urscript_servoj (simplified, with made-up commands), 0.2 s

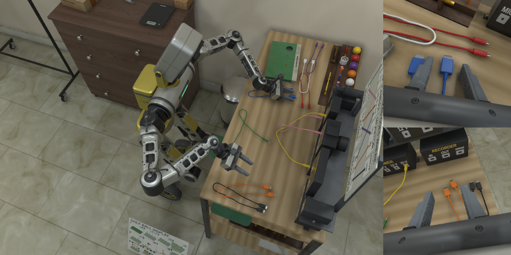R joints 110 66 -107 131 44 -67 -102, 500 -240 1005, 82 -2 -57, -2 -100 0, 45. L joints 66 60 -90 101 6 -55 -87, 587 344 835, 85 23 -48, 26 -96 0, 47. Torso joints 345. Base. Camera 582 -847 2292, -26 47 -84, 93 37 -7
right: servoj([1.9181, 1.1459, -1.8590, 2.2795, 0.7611, -1.1708, -1.7762])
right: rq_move(150)
left: servoj([1.1501, 1.0458, -1.5767, 1.7639, 0.1107, -0.9556, -1.5240])
left: rq_move(147)
set_torso([0.345])
set_base([0.000, 0.000, 0.0000])

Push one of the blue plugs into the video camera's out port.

left: servoj([1.1519, 1.0421, -1.5770, 1.7493, 0.1126, -0.9381, -1.5305])
left: rq_move(181)
set_base([0.000, 0.000, -0.0003])
